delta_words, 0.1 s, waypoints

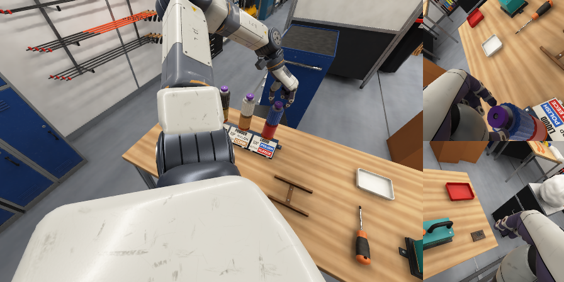R 576 193 -100, 0 100 0, 98 0 20, 96, tips 15 -12 123, 21 106 124, 4 106 125, -13 107 122, -28 104 102. L 268 410 548, 0 100 0, -86 0 51, 22, tips 15 -21 124, 15 -73 126, 6 -43 74, -10 -40 66, -21 -39 59. Base. Head 79 49. Camera 648, 0 76 65, 100 0 0

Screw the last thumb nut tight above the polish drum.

R near 1 L left 1 up 1 ccw 39 open 1t500501500i501500500m500500500r500499498l500500500 B500500501 E499500
